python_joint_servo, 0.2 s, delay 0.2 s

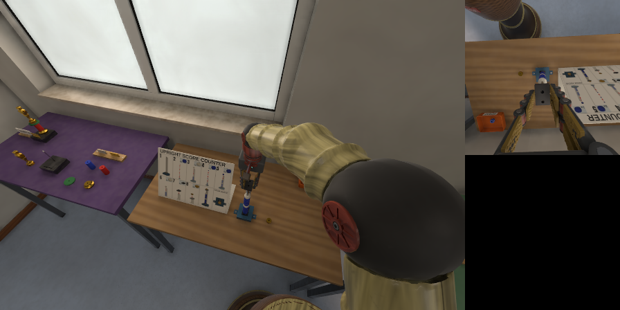R joints -42 9 27 92 0 52 29, 443 372 317, 0 0 -100, -23 97 0, 33. Torso joints 258. Camera 44 233 995, 57 31 -76, 48 -88 0
arm.servo_j([-0.734, 0.152, 0.467, 1.613, -0.001, 0.903, 0.505])
arm.gripper.move(0.033)
torso.move(0.258)

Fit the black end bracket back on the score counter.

arm.servo_j([-0.734, 0.163, 0.482, 1.619, 0.000, 0.869, 0.505])
arm.gripper.move(0.023)
